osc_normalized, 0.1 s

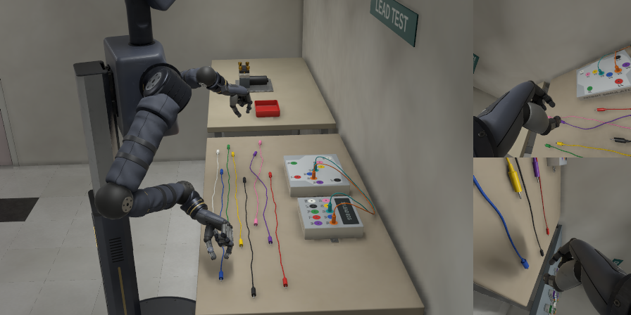R 152 -380 75, -23 -74 -63, 94 -33 5, 11, tips 15 29 125, 15 65 125, 6 44 74, -10 40 66, -21 39 59. L 447 212 265, 22 10 -97, -96 -13 -23, 11, tips 15 -28 124, 15 -65 125, 6 -43 75, -10 -40 66, -21 -39 60. Base. Camera -218 -1632 1008, 29 85 -43, 94 -34 -2

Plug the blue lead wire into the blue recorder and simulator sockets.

[0.001, 0.000, -0.006, -0.008, -0.011, 0.000, 0.77, 0.000, 0.000, 0.000, 0.000, 0.000, 0.000, 0.000, 0.000, 0.000, 0.000, 0.000, 0.000, 0.000, 0.000, 0.000, -0.074, 0.029, -0.037, 0.185, 0.017, -0.066, 0.77, 0.000, 0.000, 0.000, 0.000, 0.000, 0.000, 0.000, 0.000, 0.000, 0.000, 0.000, 0.000, 0.000, 0.000, 0.000, 0.000, 0.000, 0.000]
